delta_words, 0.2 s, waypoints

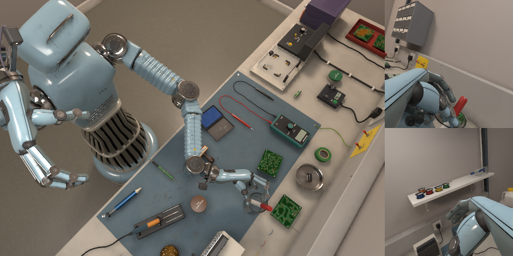R -219 441 163, 74 66 12, 11 5 -99, 108, tips 16 23 126, 25 155 127, 7 155 127, -11 156 122, -28 156 103. L 222 855 115, 36 50 -79, -93 19 -31, 36, tips 16 -63 127, 26 -115 127, 6 -115 127, -9 -62 70, -21 -61 62. Camera 968, 0 91 42, 100 0 0

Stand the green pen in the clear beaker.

R right 0 L right 0 close 1t500499500i500500500m500499500r500499502l501500501
